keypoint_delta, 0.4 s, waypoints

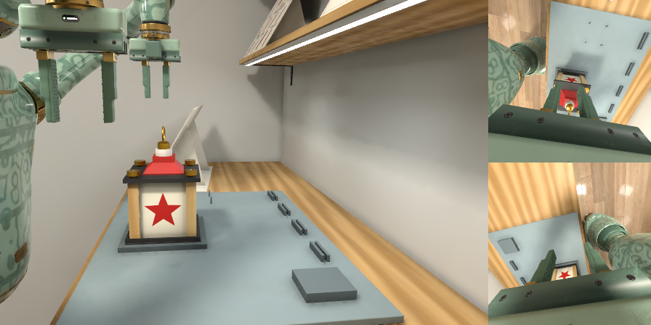R -201 30 477, 0 100 0, -99 0 -16, 55. L -205 8 915, 0 100 0, 100 0 8, 30. Base. Camera 322, 0 18 98, 100 -2 0

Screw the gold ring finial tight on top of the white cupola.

done
